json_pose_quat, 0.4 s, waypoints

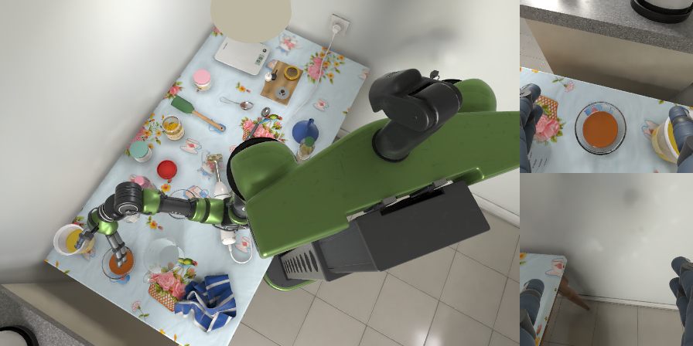R 360 -525 207, 62 -47 -63, -61 -79 0, 126, tips 0 -75 146, 12 74 147, -12 74 147. L 120 727 221, -61 47 -64, 61 79 0, 126, tips 0 75 145, 12 -74 147, -12 -74 147. Base. Camera -96 309 1264, 28 -13 -95, -33 -94 3
{"right": {"position": [0.360, -0.525, 0.207], "rotation": [0.140, 0.855, -0.288, 0.407], "gripper": 0.126, "thumb": [0.000, -0.075, 0.146], "index": [0.012, 0.074, 0.147], "middle": [-0.012, 0.074, 0.147]}, "left": {"position": [0.120, 0.727, 0.221], "rotation": [0.402, -0.294, -0.856, -0.136], "gripper": 0.126, "thumb": [0.000, 0.075, 0.145], "index": [0.012, -0.074, 0.147], "middle": [-0.012, -0.074, 0.147]}, "base": [0.000, 0.000, 0.000]}

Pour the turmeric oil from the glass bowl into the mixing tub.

{"right": {"position": [0.360, -0.525, 0.206]}, "left": {"position": [0.146, 0.711, 0.147], "rotation": [0.397, -0.313, -0.850, -0.146]}}
